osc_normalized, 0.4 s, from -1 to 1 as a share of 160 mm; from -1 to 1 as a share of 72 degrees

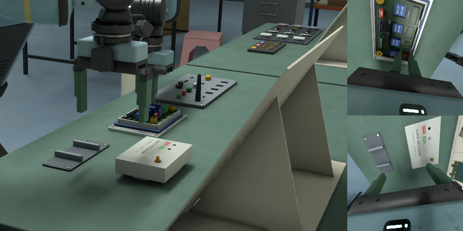R 610 -268 115, 1 0 -100, 100 5 1, 109. L 511 49 38, 0 0 -100, -100 -5 0, 18. Base. Camera 1104 -1095 412, -39 87 -30, 90 43 5

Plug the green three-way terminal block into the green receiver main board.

[0.000, 0.000, 0.000, 0.000, 0.000, 0.000, -0.99, 0.000, 0.000, -0.003, 0.000, 0.000, 0.000, 0.77, 0.000, 0.000, 0.000]
